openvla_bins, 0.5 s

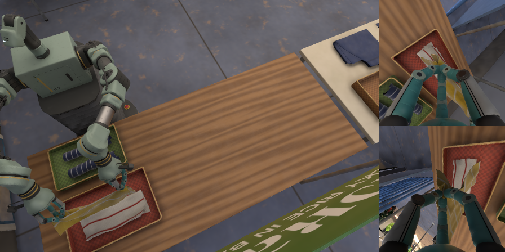R -501 345 827, 22 78 59, 19 -62 76, 4, tips 0 -7 148, 10 7 147, -8 7 147. L -272 240 871, 21 76 61, 35 52 -78, 0, tips 0 3 147, 3 -7 147, -8 -4 143. Base. Camera 1203, 1 -37 -93

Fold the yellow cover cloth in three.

139 155 129 108 137 124 25 128 128 128 128 128 128 128 128 128 138 153 130 112 134 126 26 128 128 128 128 128 128 128 128 128 128 128 128
